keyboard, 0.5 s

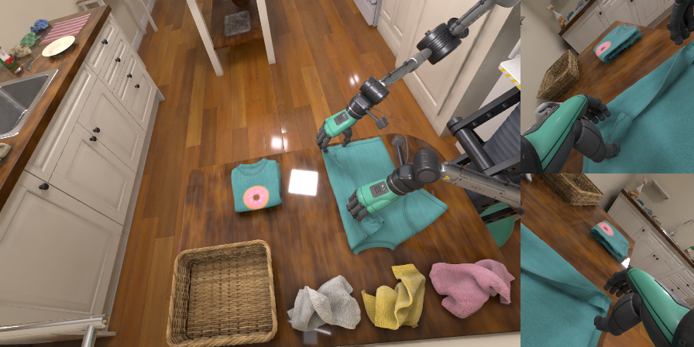R 113 723 562, -4 100 1, -98 -4 -19, 51, tips 15 14 125, 21 80 126, 4 80 126, -13 81 122, -28 83 109. L 169 730 333, 4 100 1, 100 -4 8, 51, tips 15 -14 124, 21 -80 125, 3 -80 125, -13 -80 122, -28 -82 109. Base. Camera 1556, -17 82 55, 98 20 0

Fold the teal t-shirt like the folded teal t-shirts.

R> d3 r6 s2 i1 q2 l6 z9 thumb 0 -4 0 index 0 6 0 middle 0 5 0 ring 0 6 0 little 1 4 0 L> a3 f12 w6 i1 l11 z10 thumb 0 6 0 index 0 -4 0 middle 1 -5 0 ring 0 -5 0 little 0 -5 0
